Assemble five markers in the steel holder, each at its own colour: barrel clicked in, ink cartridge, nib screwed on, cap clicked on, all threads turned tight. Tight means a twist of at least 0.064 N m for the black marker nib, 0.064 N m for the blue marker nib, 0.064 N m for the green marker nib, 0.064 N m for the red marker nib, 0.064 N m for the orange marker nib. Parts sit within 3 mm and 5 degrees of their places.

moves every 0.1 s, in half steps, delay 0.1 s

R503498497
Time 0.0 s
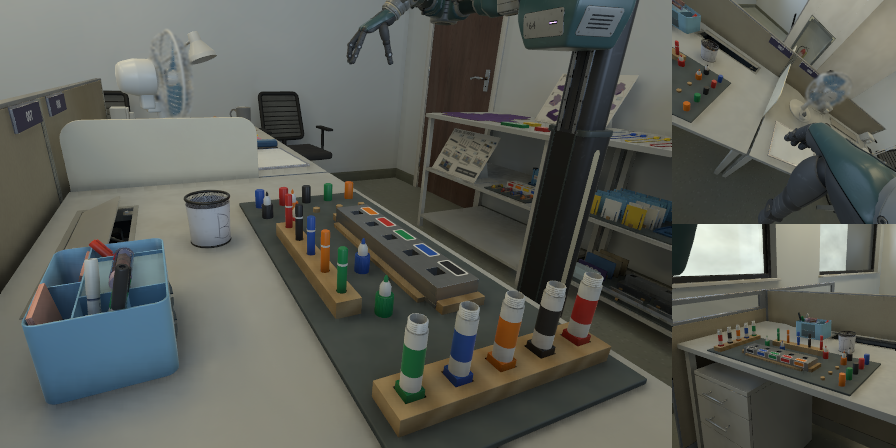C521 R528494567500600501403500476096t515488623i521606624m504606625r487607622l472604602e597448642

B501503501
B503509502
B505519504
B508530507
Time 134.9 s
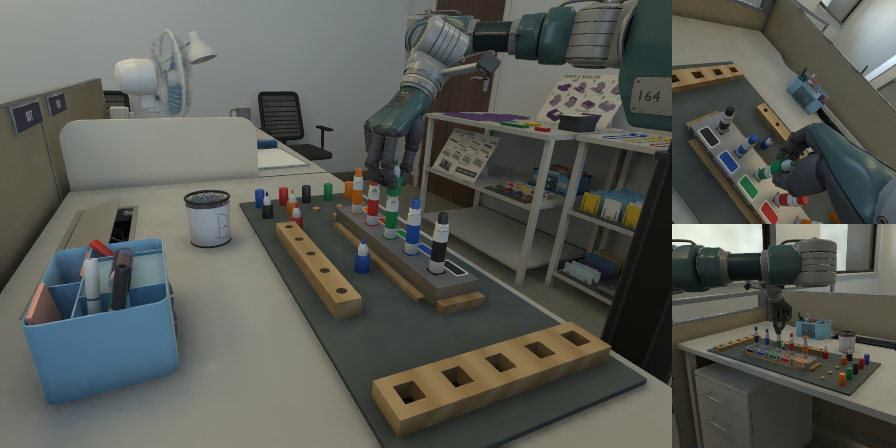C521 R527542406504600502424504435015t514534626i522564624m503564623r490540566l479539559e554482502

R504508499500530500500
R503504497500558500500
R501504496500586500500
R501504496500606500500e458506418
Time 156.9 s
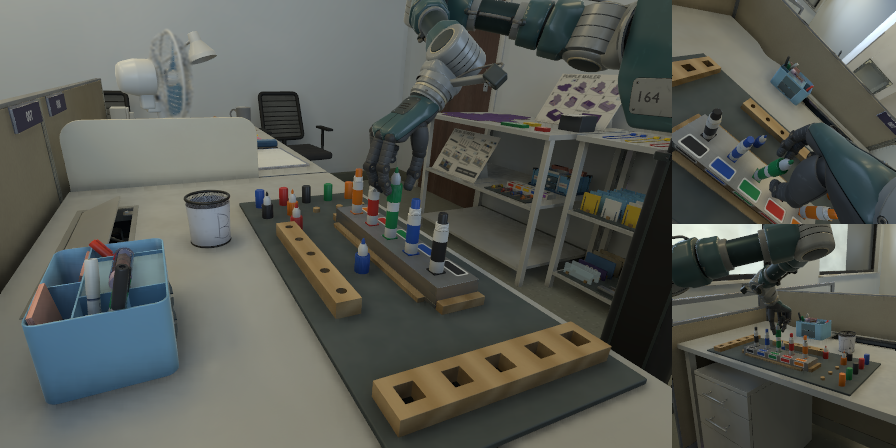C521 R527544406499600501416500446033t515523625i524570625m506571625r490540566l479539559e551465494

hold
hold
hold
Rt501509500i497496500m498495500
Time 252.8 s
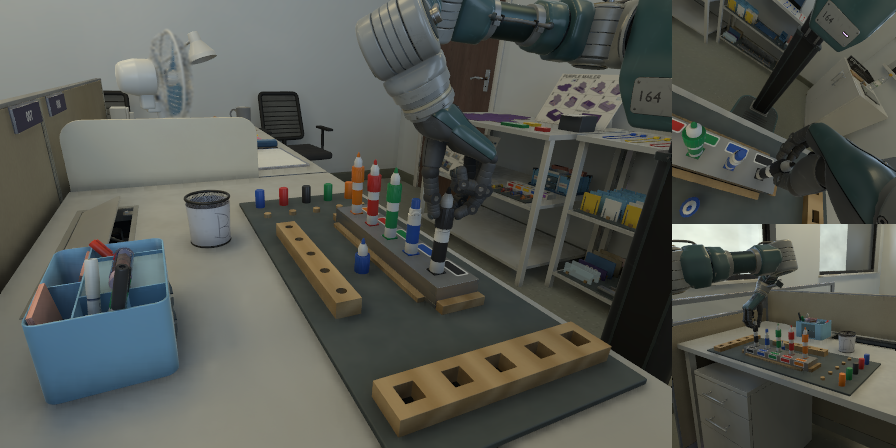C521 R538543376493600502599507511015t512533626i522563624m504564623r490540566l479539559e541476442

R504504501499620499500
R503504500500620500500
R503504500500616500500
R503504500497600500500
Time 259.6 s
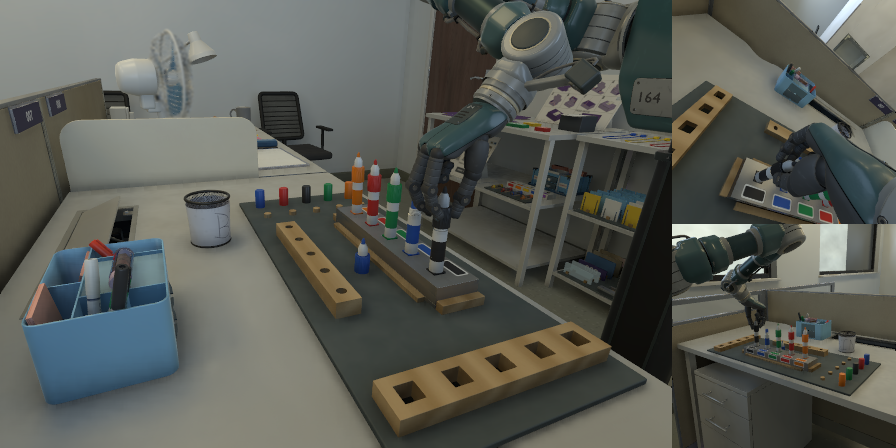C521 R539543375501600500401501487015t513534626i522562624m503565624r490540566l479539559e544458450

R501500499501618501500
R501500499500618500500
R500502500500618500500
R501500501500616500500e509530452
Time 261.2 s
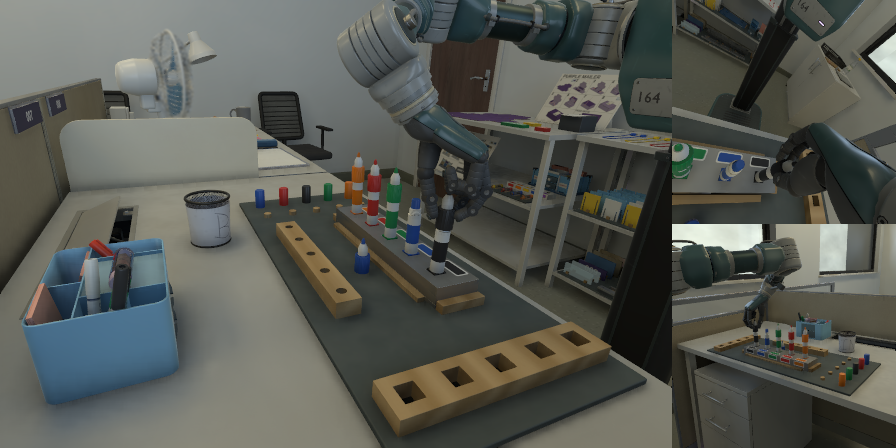C521 R538544377499600500599501490015t513534626i522562624m503565624r490540566l479539559e540474447

R504500501499616499500
R504502499497614500500
R504502499499598501500
R504500499499576501500
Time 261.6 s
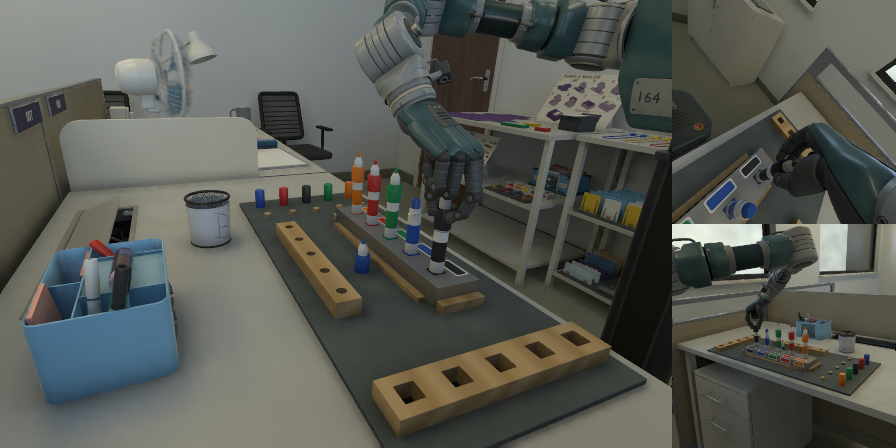C521 R539544377500600501559501419015t513534626i522562624m503565624r490540566l479539559e542469467

R503500497497544500500
hold
R501500499500502500500
hold
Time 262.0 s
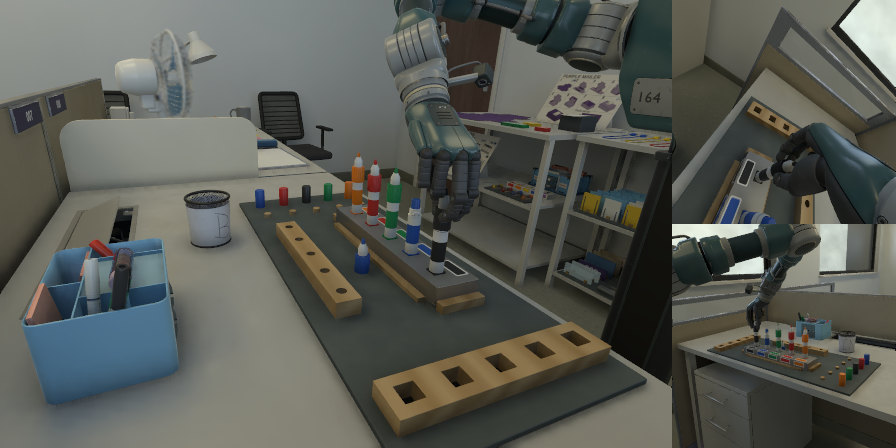C521 R539544377500600499526499403015t512534626i522562624m503565624r490540566l479539559e544461471

Rt501512497i499496499m501494498
Rt500504499i500499499m500498499
Rt500499500i500501500m500501500
Rt500499500i500501500m500501500
R501500499500496500500t500498500i500502500m500502500
R501500499500472500500t500498500i500502500m500502500
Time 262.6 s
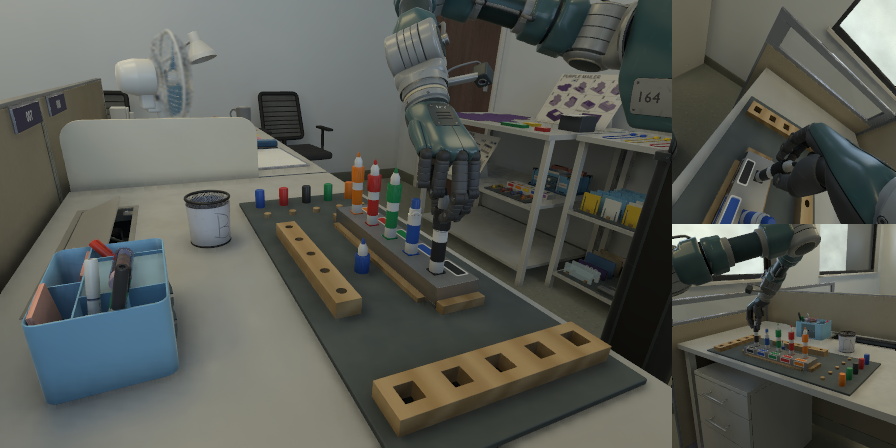C521 R539544377500600500526500404018t512532626i522563624m503567624r490540566l479539559e544461471

R501500499500444500500t501494499i500507500m500506500
R501500501501414499500t502489499i501510501m501509501
R501500499501394501500t502492499i501507501m503506501
R503498497500384500500m503502501
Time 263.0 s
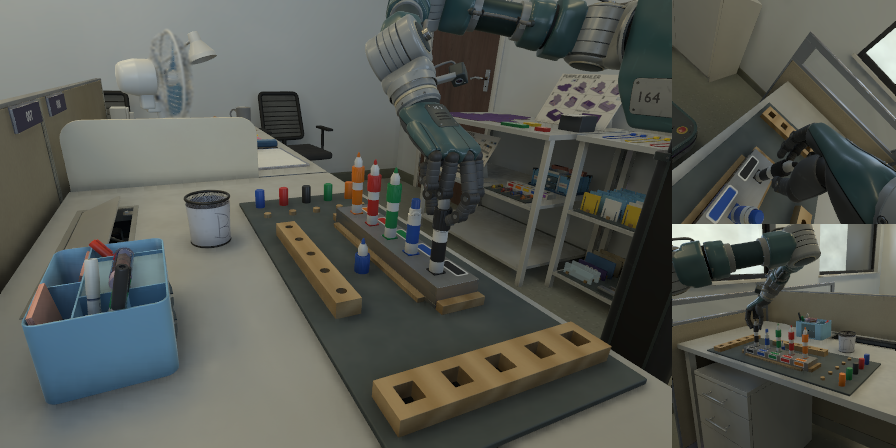C521 R538544377500600500559500419030t513526625i523570624m503573624r490540566l479539559e542470468

R503498497500382500500t501500499i501499500m502498500
R500498497501382499500i500497500m501497500
R500500497501382501500i500498500m501496500
R501498496501382501500e518498395
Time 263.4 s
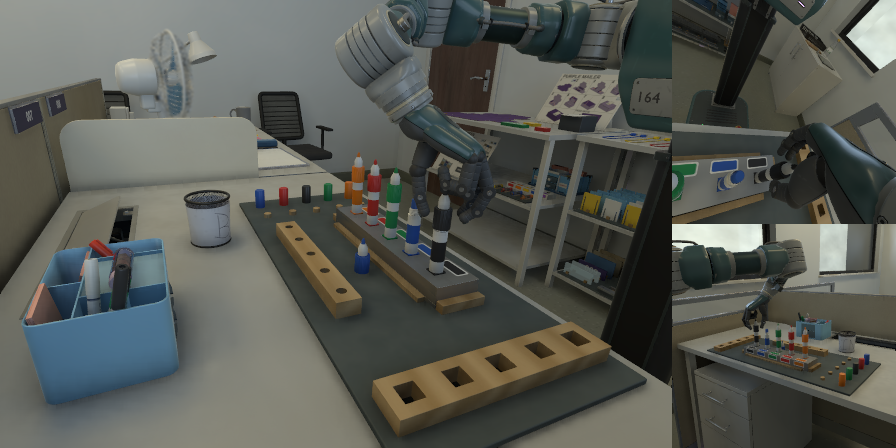C521 R538544377500600499599500490035t515522624i524572625m506574625r490540566l479539559e540477448

R503498497503382503500
R501498496503382503500
R501500496503382503500
R501498496503382503500
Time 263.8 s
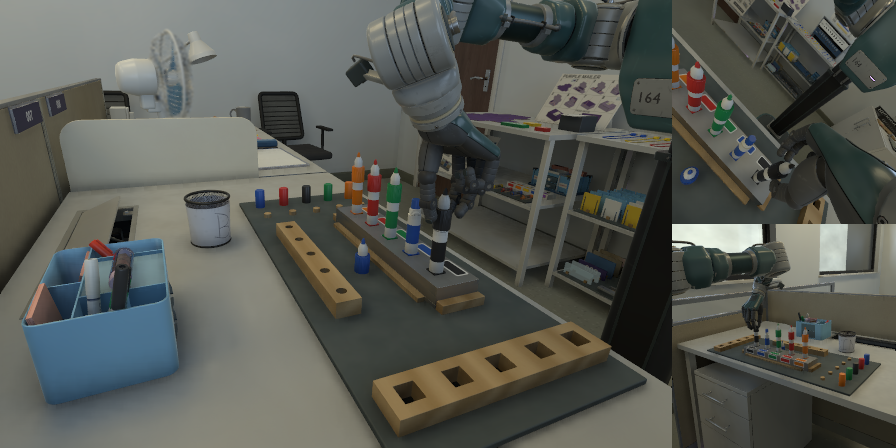C521 R538544376501600499574500568033t515522624i523571625m507571625r490540566l479539559e544476430

R503498497501382504500
R503500497500382503500e509462492
R503498497501384501500
R503498497501384501500
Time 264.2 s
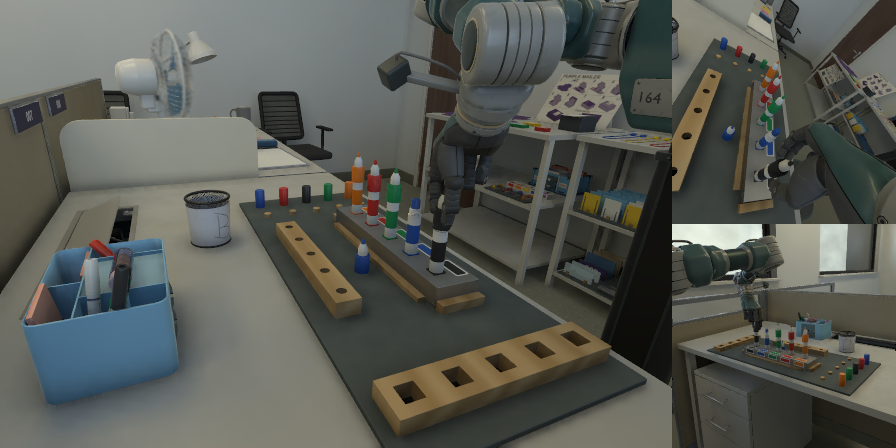C521 R538544375500600499498501600033t515522624i523571625m507571625r490540566l479539559e546470425

R504500499501384501500
R506500500503384500500
R506498500503384500500
R503498500500384500500
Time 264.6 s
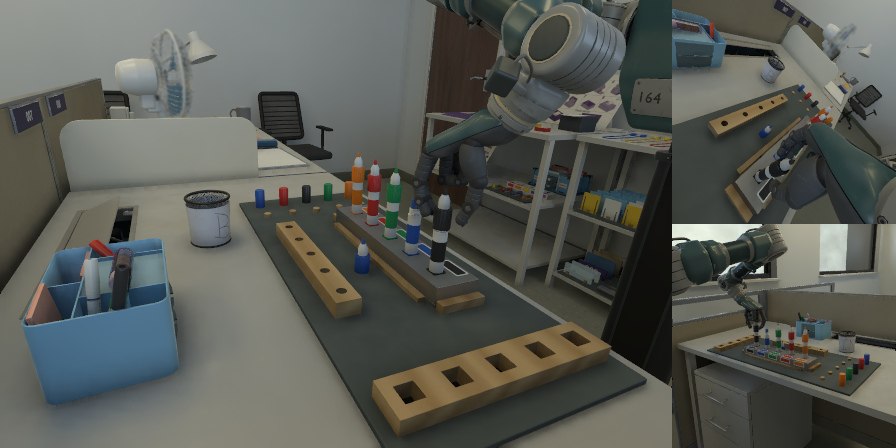C521 R538544375500600500424500565033t515522624i523571625m507571625r490540566l479539559e546462432

R504500501500384500500e491472590
R504500501500384500500
R504498501500386500500
R503498503500402500500
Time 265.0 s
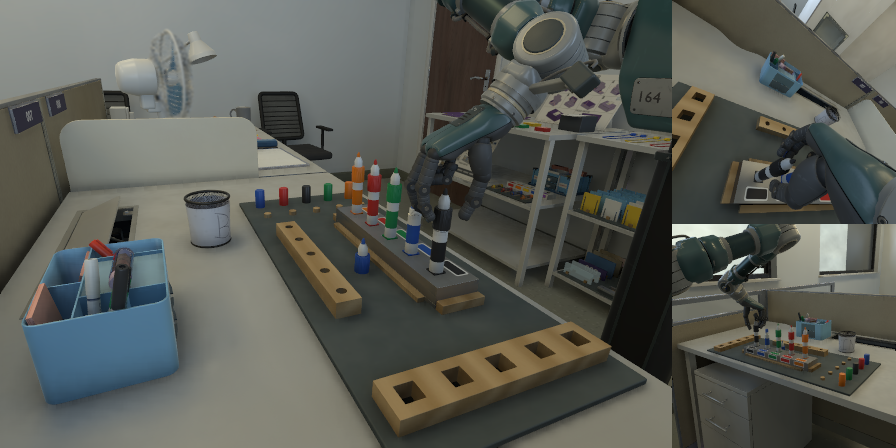C521 R539544375500600500401500486033t515522624i523571625m507571625r490540566l479539559e544457449

R501498501500424500500e504496569
R500498500500456500500
R500498497
hold
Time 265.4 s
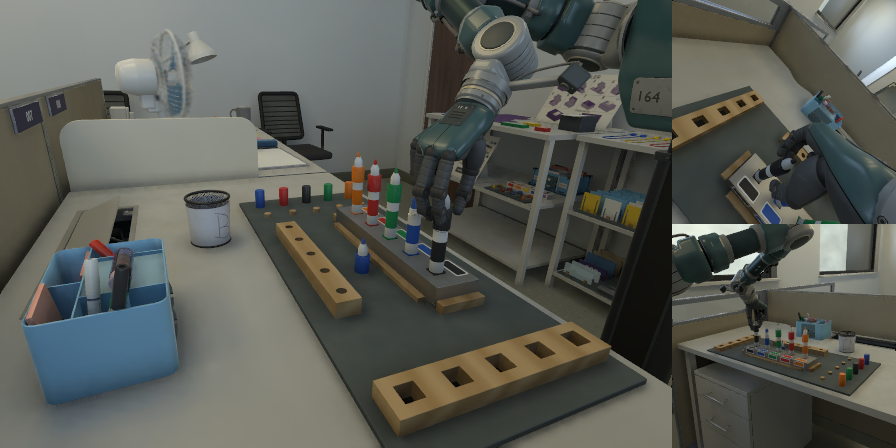C521 R539543376500600500423500436033t515522624i523571625m507571625r490540566l479539559e544456463

hold
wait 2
R503500500
R501502499
hold
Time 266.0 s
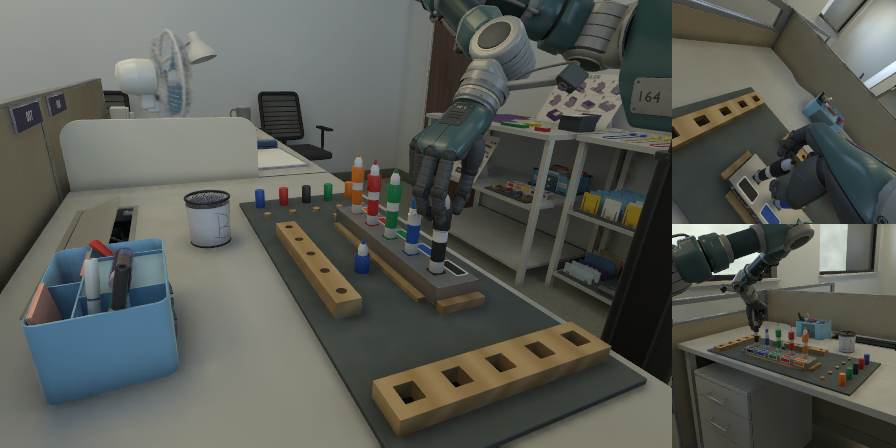C521 R539544376500600500424500435033t515522624i523571625m507571625r490540566l479539559e544456464

hold
R503498500
hold
Rt500507501i499497501m498496501
Rt500508501i499493499m498492498
Rt500509500i499492498
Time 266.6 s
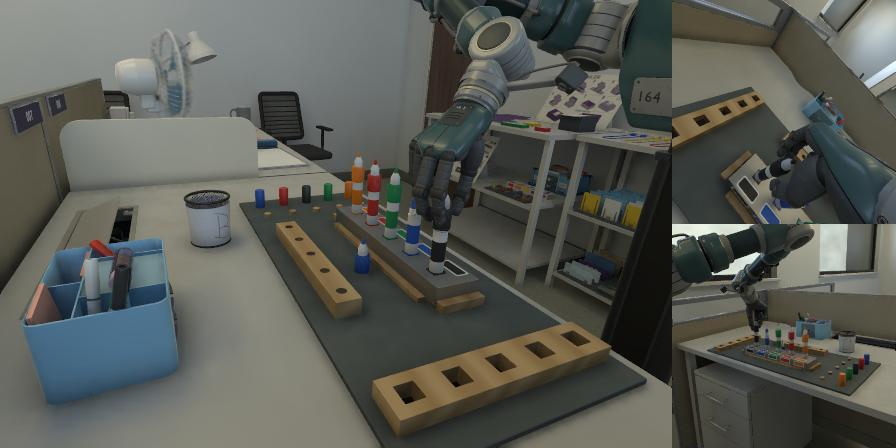C521 R539544376500600500424500435029t515525625i523570626m506569626r490540566l479539559e544456464

Rt501511499i499492498m499492497
Rt502511499i499493499m499492497
Rt502513498i499494499m499493497
Rt501515497i499493498m499493497
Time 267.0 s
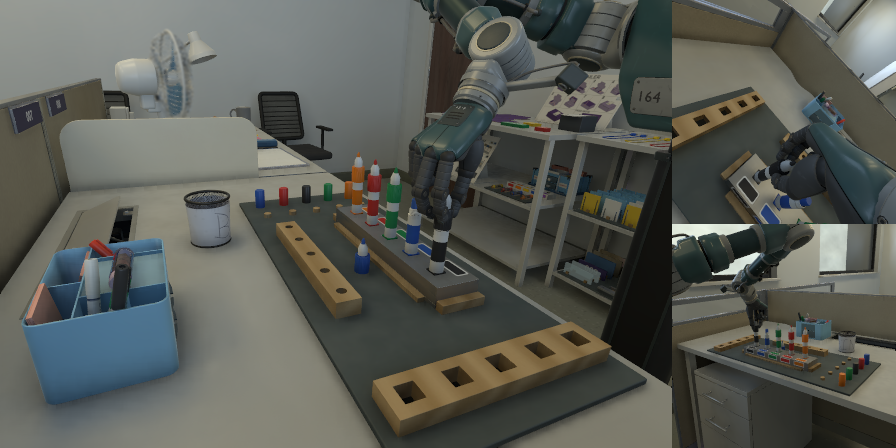C521 R539544376500600500424500435016t515532626i522563625m504562624r490540566l479539559e544456464

Rt500515496m500493496
Rt500515496m501493497
Rt499516496
hold
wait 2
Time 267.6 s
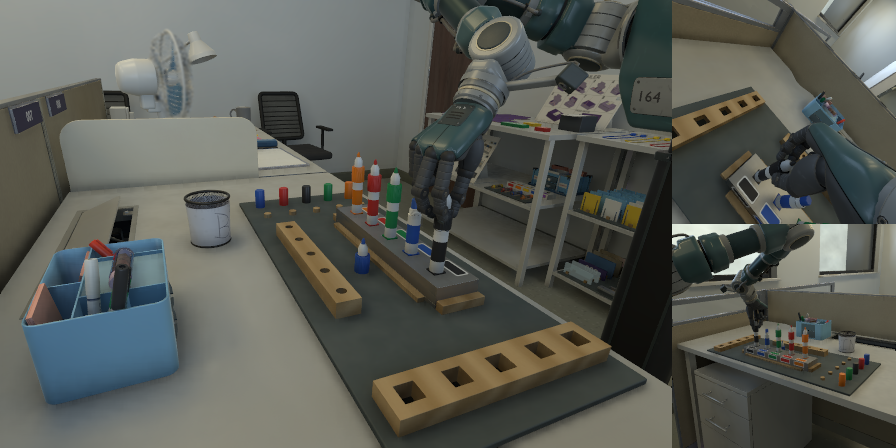C521 R539544376500600500424500435015t515533626i522564625m503562623r490540566l479539559e544456464

R501500499500528500500
R501500499500558500500
R503502497499586501500
R504502496500604503500e499506405
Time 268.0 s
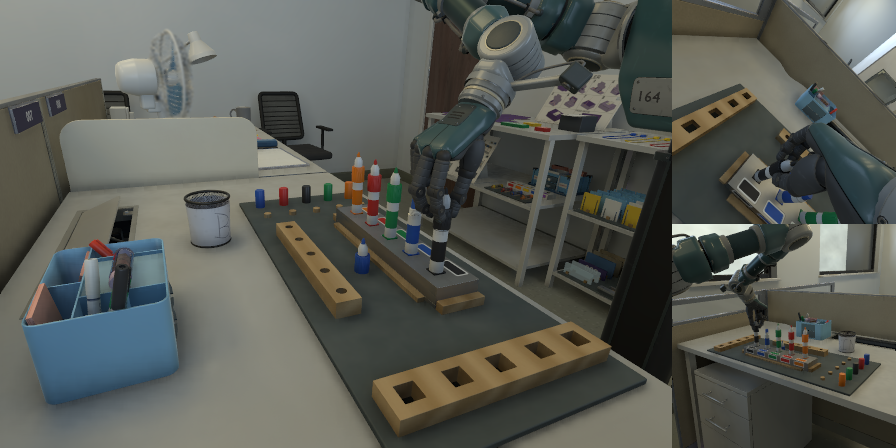C521 R539544376501600500412501452015t514533626i522563624m503562623r490540566l479539559e544457459

R503500497501614501500
R503500497500616500500
R501502499500616500500
R503502500500616500500e510530425
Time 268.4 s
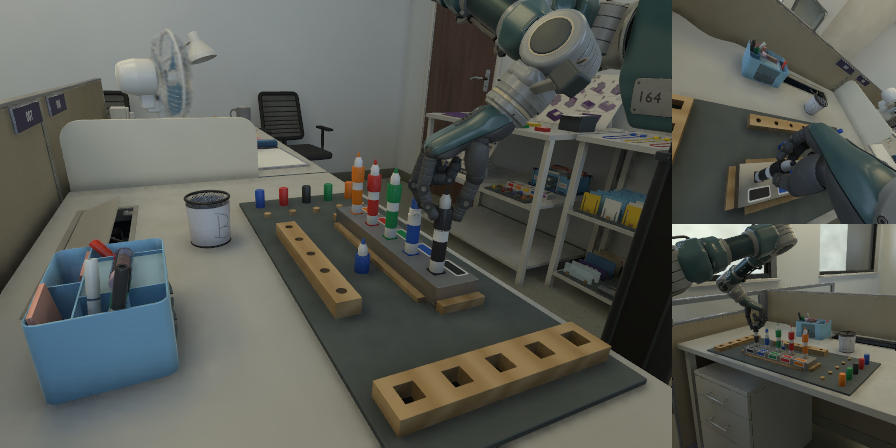C521 R539544375500600500404500527015t513533626i522563624m503563623r490540566l479539559e544460440

R503500500500616500500
R503500500500616500500
R503502500500616500500e506534460
R503502500500616500500e507520468
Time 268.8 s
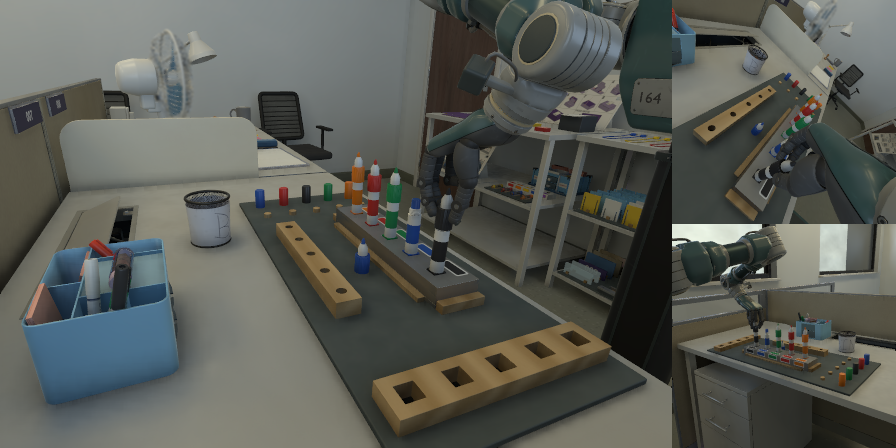C521 R538544375500600499456500590015t513533626i522563624m503563623r490540566l479539559e546466428

R503500500500616500500
R501500501500614500500
R501500501499614499500
R501500501499616499500e486518534
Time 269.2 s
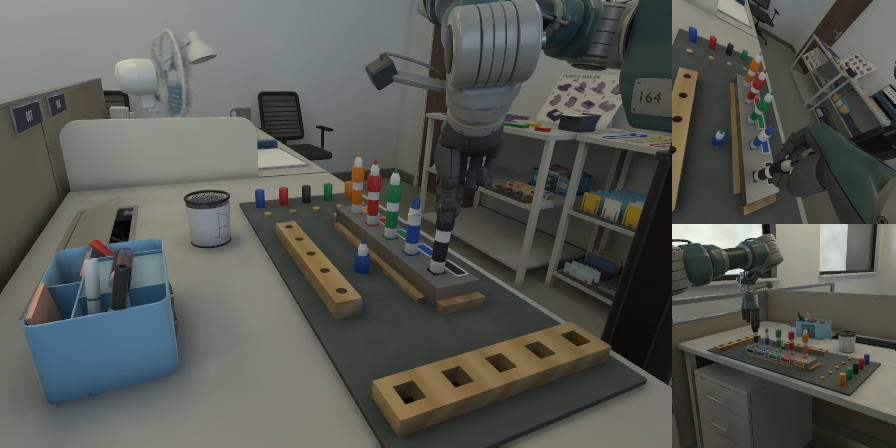C521 R538544376500600500537500593015t513533626i522563624m503563623r490540566l479539559e546471425

R503500503500616500500
R503500503500616500500
R503500503500614500500
R503500503499614499500e482512599
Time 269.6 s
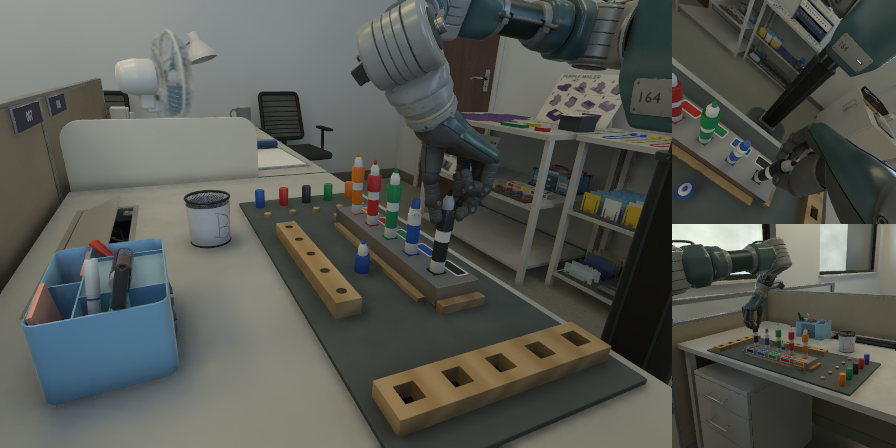C521 R538544376500600500594500535015t513533626i522563624m503563624r490540566l479539559e543474435

R504500501500616500500
R503502500499616501500
R503502500499616501500
R503502500497612500500
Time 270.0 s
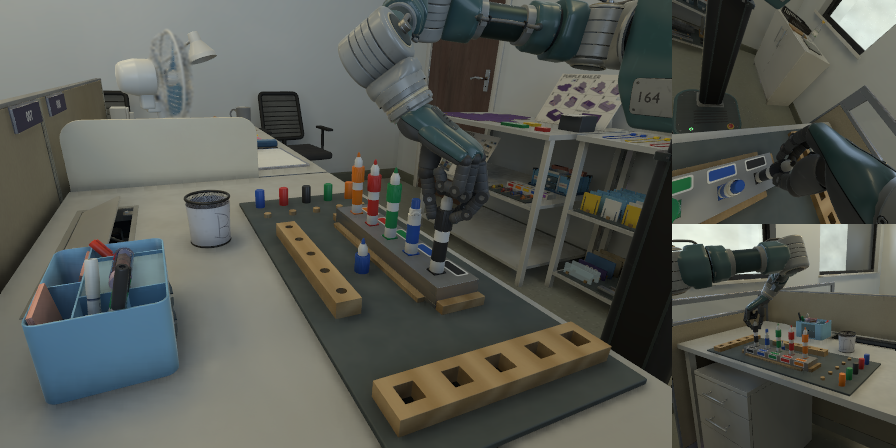C521 R538544376500600501589501454015t513533626i522563624m503563623r490540566l479539559e540473456

R506502500497596500500
R504500499499576501500e517446534
R504500499500544500500
hold
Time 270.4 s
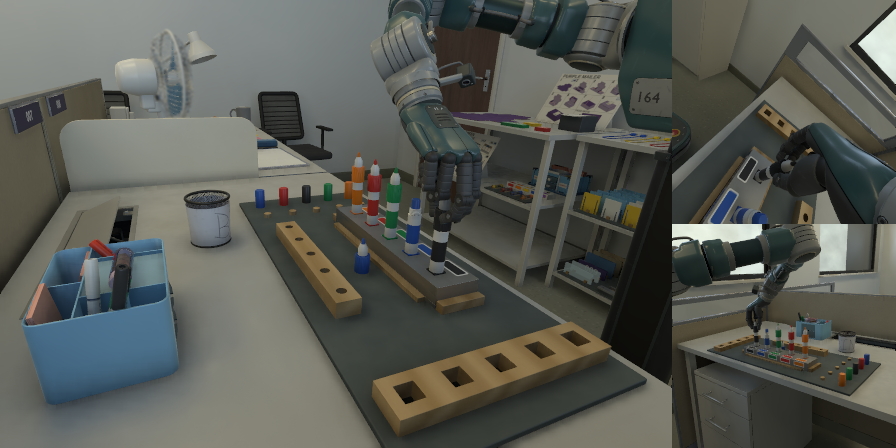C521 R539544376500600500539500408015t513533626i522563624m503563623r490540566l479539559e543464470

hold
hold
Rt501508498i500497499m500496498
Rt500499500i500499500m500499500
Ri500501500m500501500
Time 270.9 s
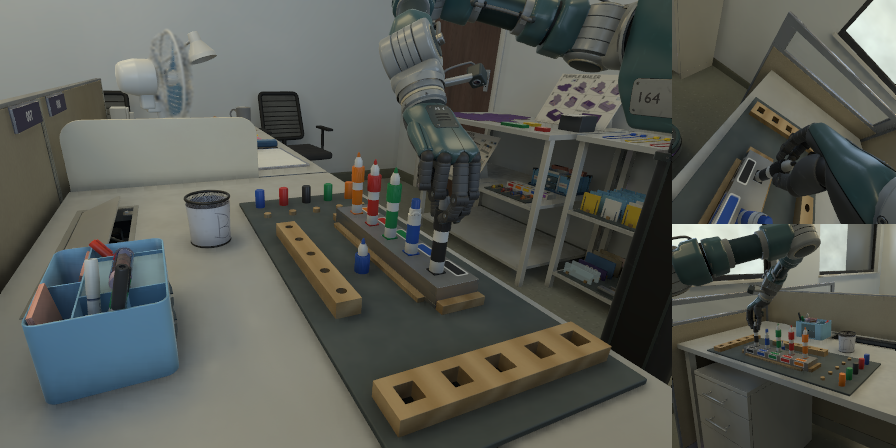C521 R539544376500600500532500405016t513532626i522563624m503563624r490540566l479539559e544462470

R501500499499496501500t500499500i500502500m500502500
R501500499500472500500t500499500i500503500m500502500
R501500499500444500500t500498500i500503500m500503500
R503500497500414500500t501490499i500509501m501509501
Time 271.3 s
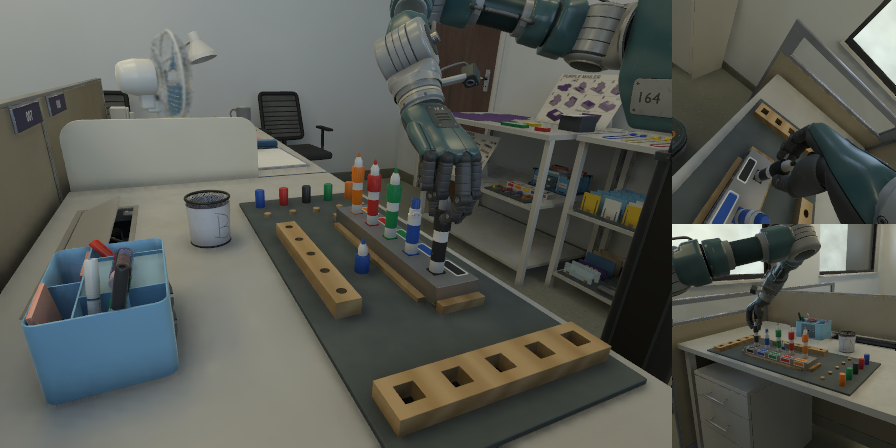C521 R539544376500600500544500410020t513530626i522566625m503565624r490540566l479539559e543464470

R503500497501396501500t501491498i501508500m502509501
R503500497501386501500t502494498i501505500m503506501
R503498497500384500500t501499499i501500500m502501501e496524394
R503498497501384499500i501498501m501498501
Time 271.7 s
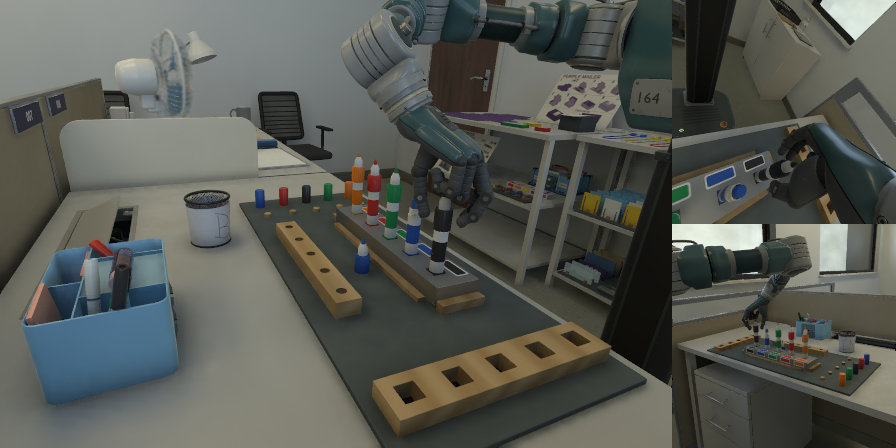C521 R538545376499600500593500464037t514522624i523574625m505574625r490540566l479539559e540474457

R503498497503384500500i500497500m501497500
R503498497501382501500i500498500
R503498497501382501500
R503500497503384503500e523484427
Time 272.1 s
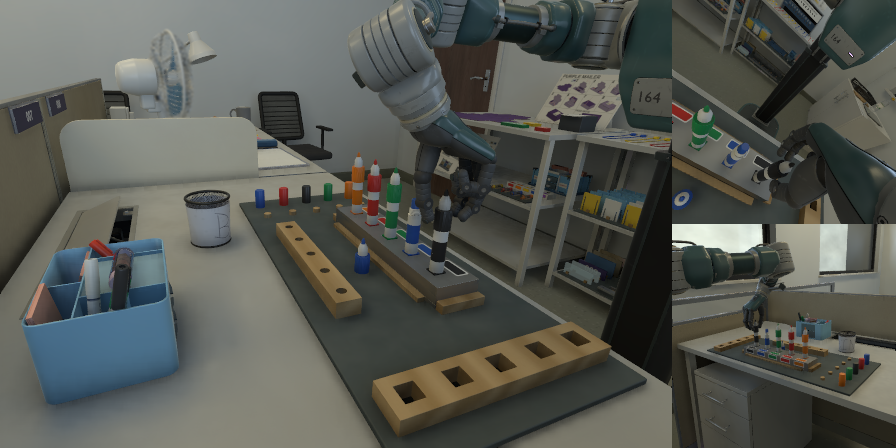C521 R538544376501600499589500545034t515522624i523571625m506571625r490540566l479539559e542477436

R503500497501384504500
R503498497501384504500
R503498497501384501500
R503500497501384501500
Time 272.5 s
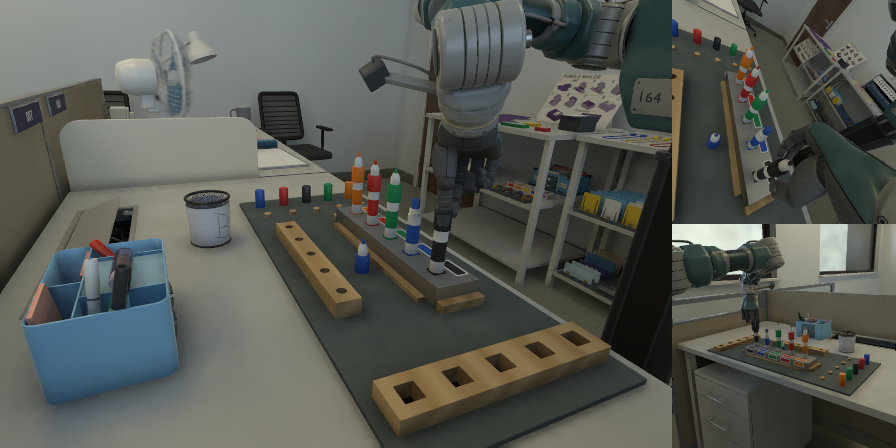C521 R538544376500600500527500596034t515522624i523571625m506571625r490540566l479539559e546473425

R504500499501384501500
R503498500501384501500e501458518
R503500500501386501500
R503500500501386501500
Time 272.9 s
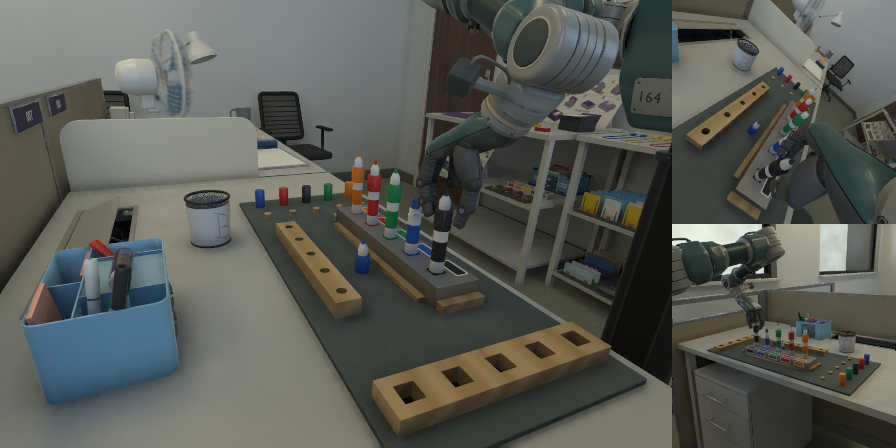C521 R538544375500600500446500584034t515522624i523571625m506571625r490540566l479539559e546465427

R503500500503386500500
R503498500501386499500
R503498500500384500500
R503498503500384500500e494482599
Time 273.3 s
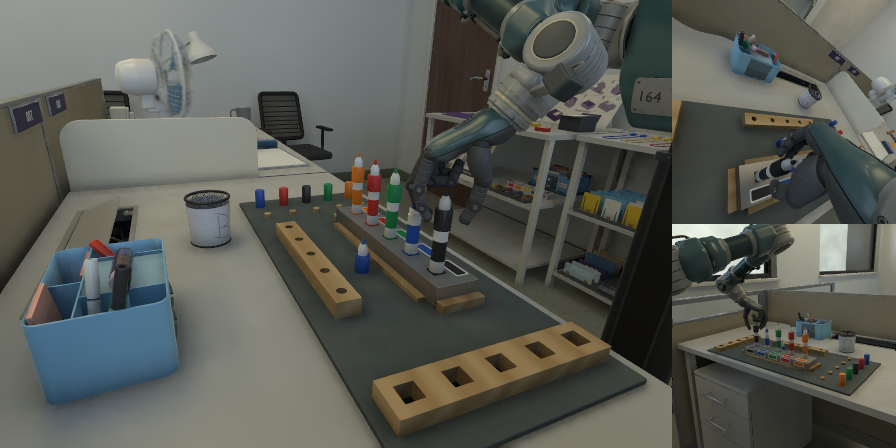C521 R539545375501600500401500517034t515522624i523571625m506571625r490540566l479539559e545459439

R503498503500388500500
R501500501500404500500
R500500500500426500500
R499498499499458501500
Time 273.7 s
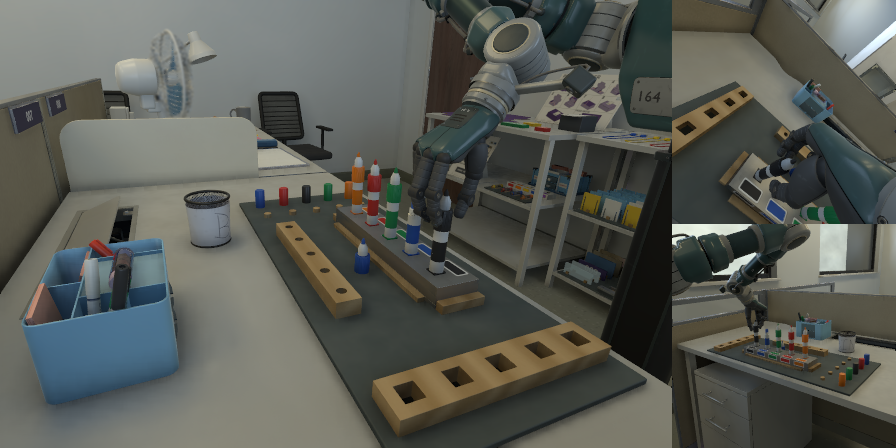C521 R539545376500600501416500445034t515522624i523571625m506571625r490540566l479539559e544456458

R500498497499484501500
hold
hold
Rt501508500i498496500m498495500
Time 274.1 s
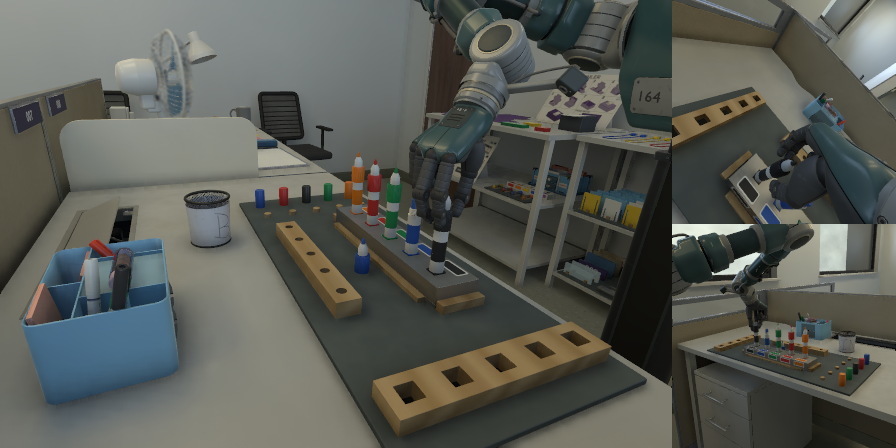C521 R539544375499600500424500435034t515522624i523571625m506571625r490540566l479539559e544456463

Rt501511500i499494499m498491497
Rt501511500i499491498m498491497
Rt501511499i500491498m499491496
Rt501513498i499493498m500492496
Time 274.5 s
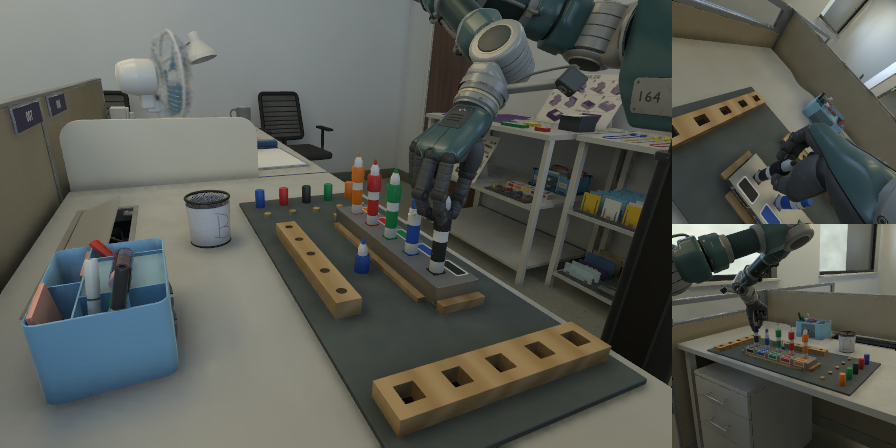C521 R539544376500600500424500435018t516531625i522564624m504564623r490540566l479539559e544456463

Rt501516496i499492498m500492496
Rt500518495m500492496
Rt499518495
hold
hold
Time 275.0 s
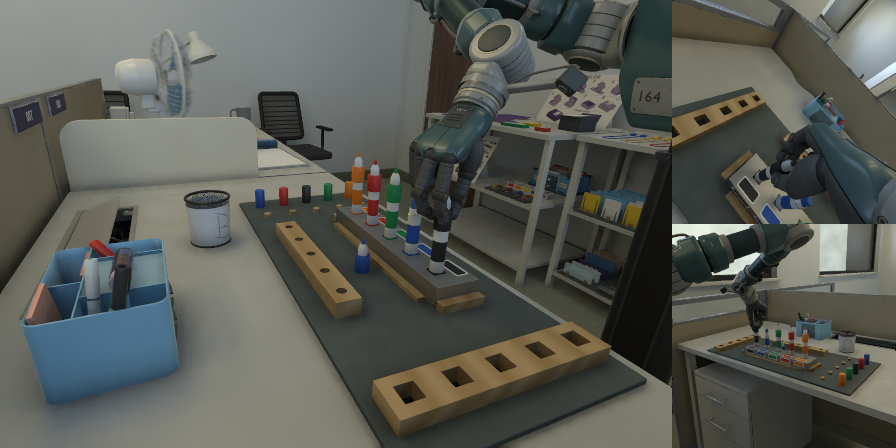C521 R539544376500600500424500435015t515532625i522563624m503563623r490540566l479539559e544456463

R501500499500528500500e500496477
R501500499500556500500
R503500497500582500500
R503500497500600500500
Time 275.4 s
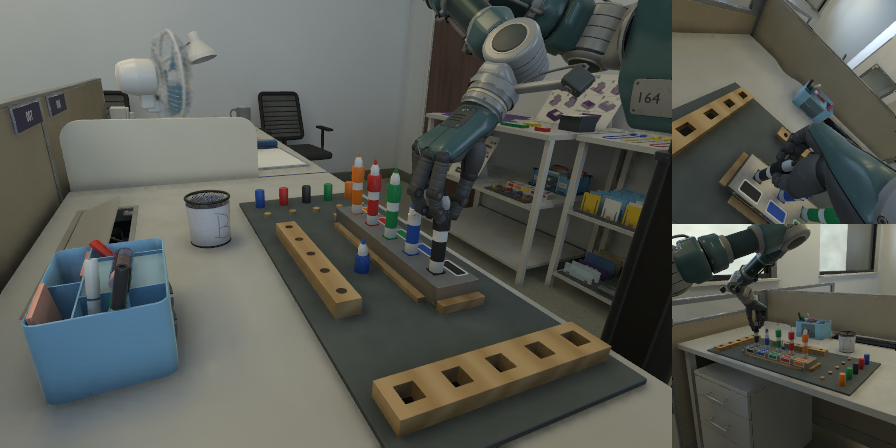C521 R539544376500600500410500457015t515533625i522563624m503563623r490540566l479539559e544456459

R503500497500608500500e505510400
R504500499501610501500
R503500500501612501500
R503500500500610500500
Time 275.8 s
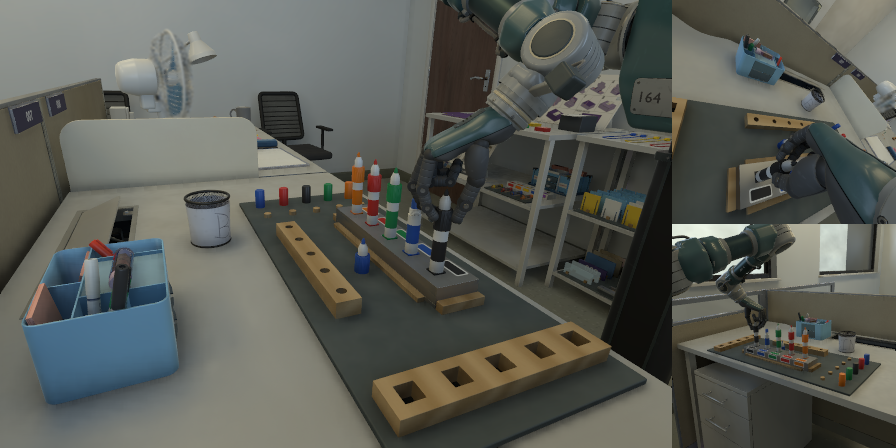C521 R539544375500600500405500532015t515533625i522563624m503564623r490540566l479539559e545458440

R503500500500610500500
R503500500500610500500
R503500500500610500500
R501500501500610500500
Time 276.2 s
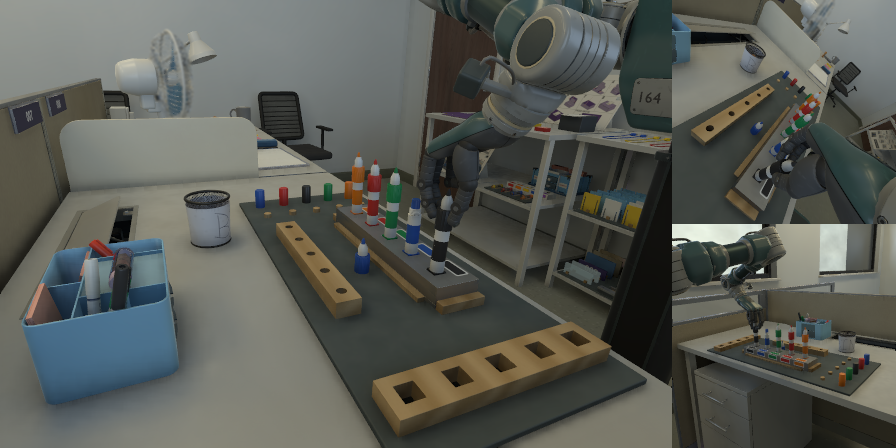C521 R538545375500600500458500591015t515533625i522563624m503564623r490540566l479539559e546466428

R501500501500610500500
R501500501500608500500e497530494
R504500501500608500500
R504500501500610500500
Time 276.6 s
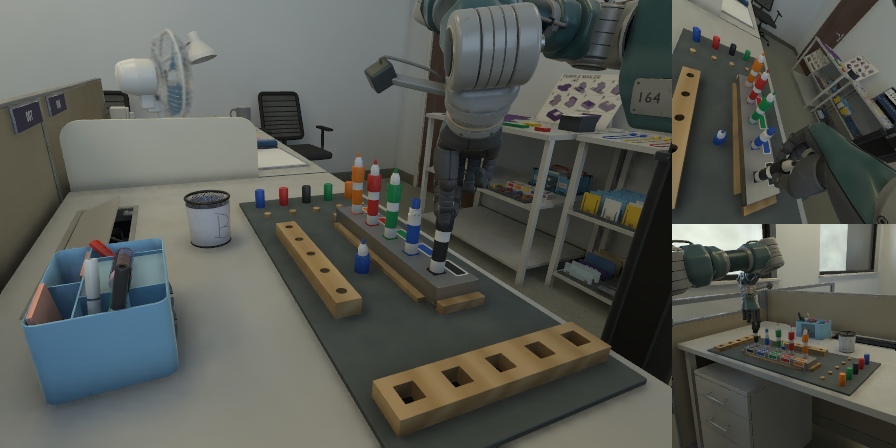C521 R538545376500600500535500594015t515533625i522563624m503564623r490540566l479539559e546473425

R503500503500610500500
R503500503500610500500
R504500501500610500500
R504500501499610499500e484502583
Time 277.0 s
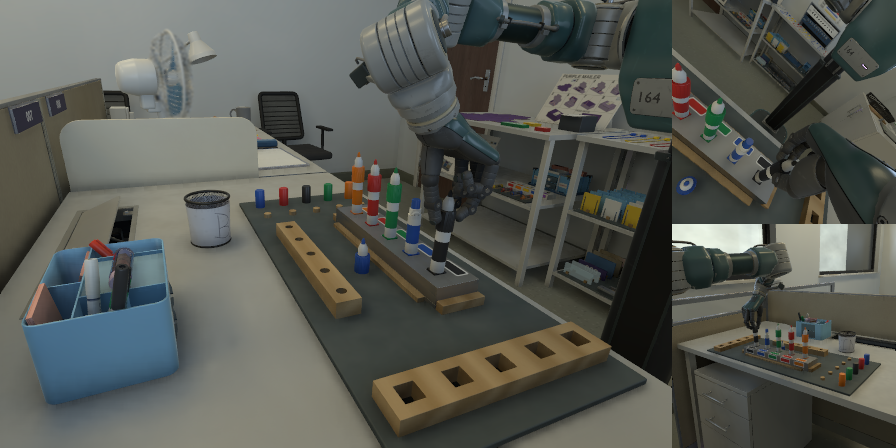C521 R538545376500600500591500541015t514533625i522563624m503564623r490540566l479539559e543477433

R504500501499610499500
R504500501500606500500
R503500500500588500500
R503500497500568500500
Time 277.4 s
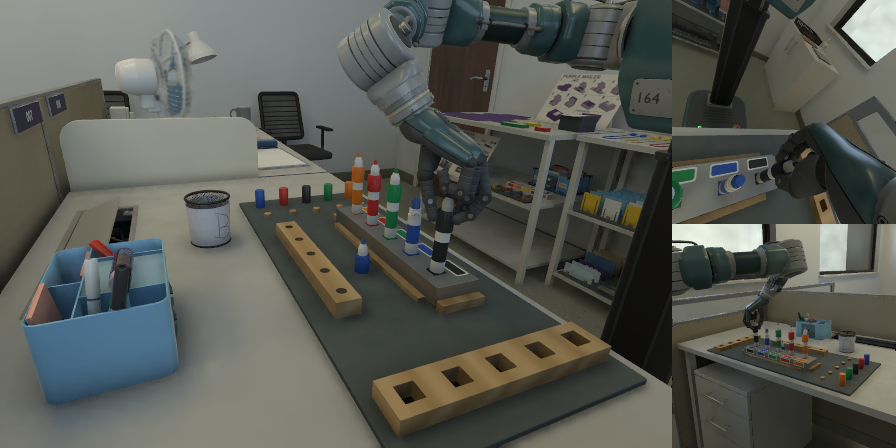C521 R539545377500600501594500466014t509533625i522561624m503565623r490540566l479539559e540476452

R503500497499558501500
R503500497499556501500
R503500500499556499500
R501500499499552499500
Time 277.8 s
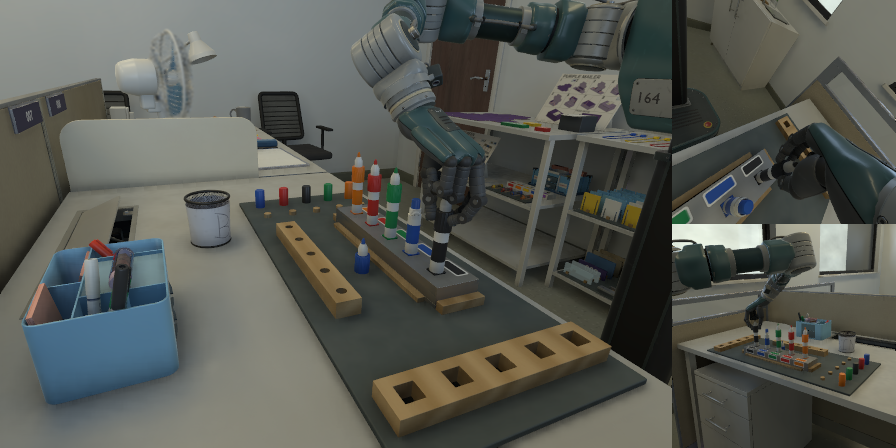C521 R539545377500600501572501431013t505534624i522559623m503565623r490540566l479539559e541474463

R501500499500534500500i499498499
Rt513515497
Rt514515497
Rt515515497i499500500
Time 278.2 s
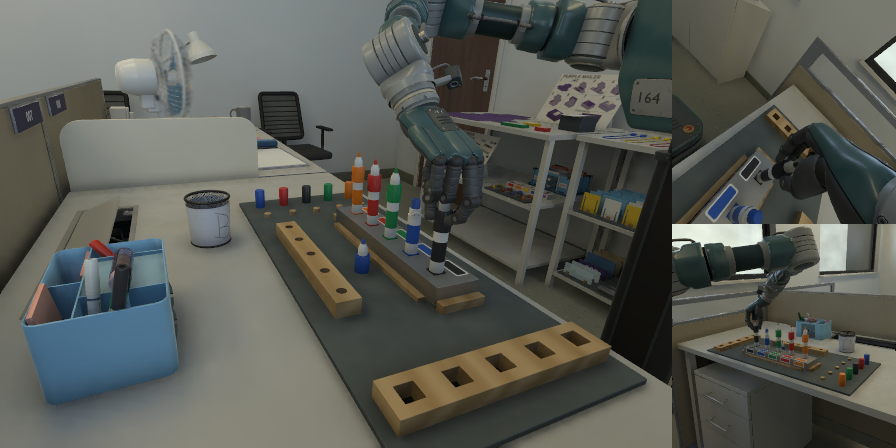C521 R539545377500600500557500418012t502534624i523558623m503564623r490540566l479539559e542471468

Rt511511498m501493497
Rt504504500i500499500m500498499
Rt500499500i500501500m500501500
Rt500498500
Rt501498500i500503500m500502500
Rt501498500i500503500m500502500
Rt504494500i500507501m500506501
Rt508487500i500515502m501511502
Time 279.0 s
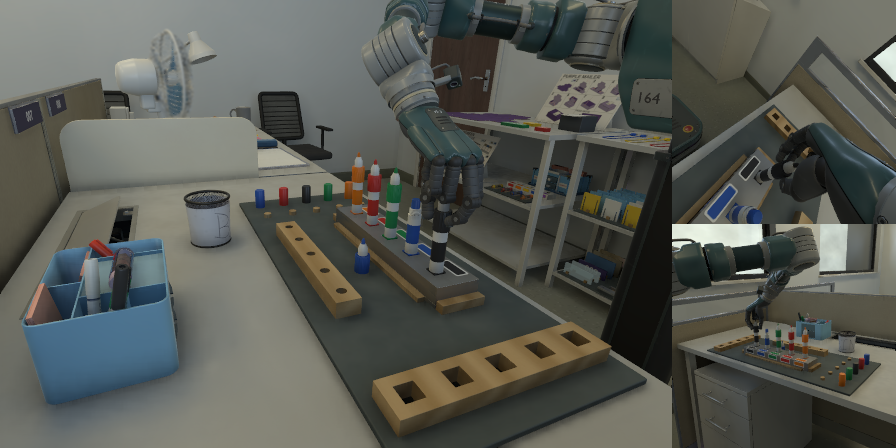C521 R539545376500600500557500418018t501531624i523561623m503567623r490540566l479539559e542471468

Rt510489501m502510502
Rt508494500i501508501m503505501
R503496500t506499500i501500500
R503482500m501498500
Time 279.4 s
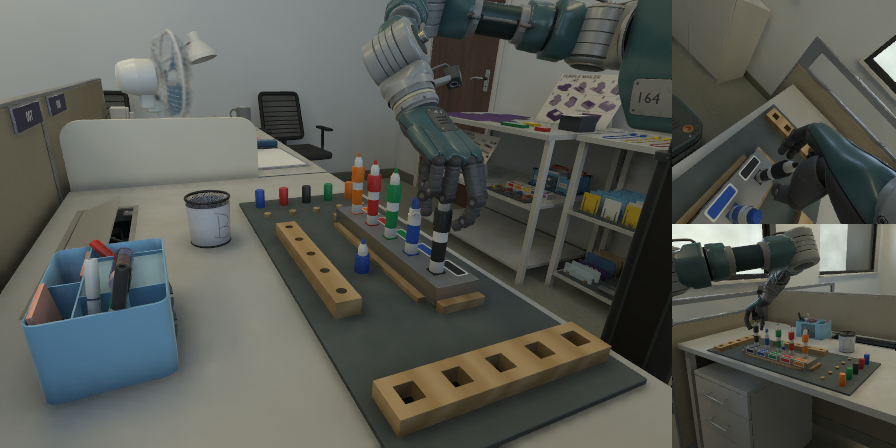C521 R539545376500600500557500418042t511520624i523575625m505578625r490540566l479539559e542471468

R503462500500498500500i500498500m501496500
R500434500500484500500
R494418503500466500500
R486434506500440500500
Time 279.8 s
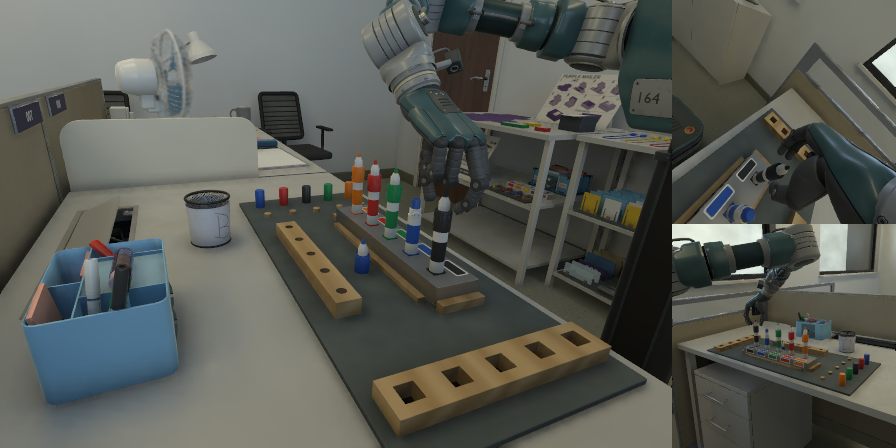C521 R539538377500600500560500420039t514520624i524573625m506574625r490540566l479539559e542468468

R482466510500418500500e492506435
R477494511500408500500
R476506510501406501500
R477514511503404500500
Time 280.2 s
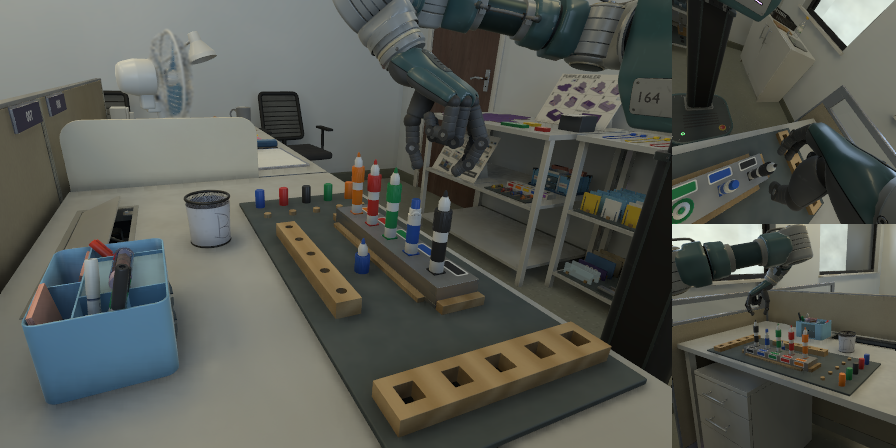C521 R534529379500600499592500461038t514520624i524573625m507573625r490540566l479539559e541468458

R477514511503404500500
R479512513501404501500
R477512514501406501500e513494428
R476512513501406501500e516484436
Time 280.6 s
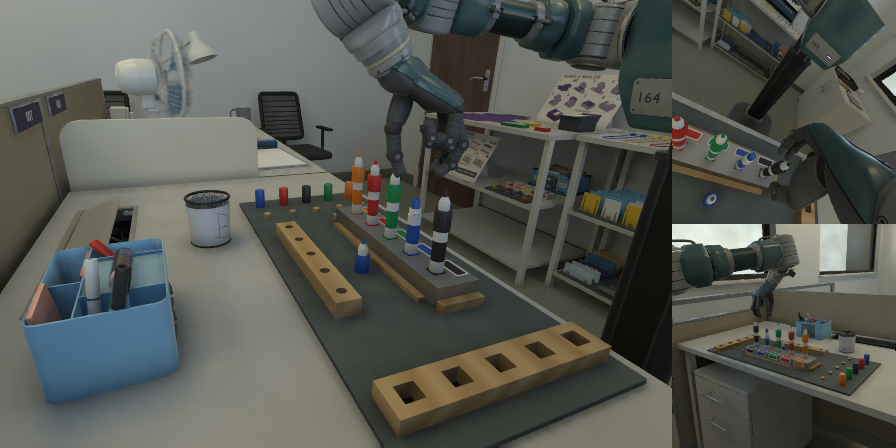C521 R529531381500600499596500528038t514520624i524573625m507573625r490540566l479539559e542472441

R474512511503404503500e516484451
R476514513503404503500e511488469
R474514514501404501500
R474512514501406501500
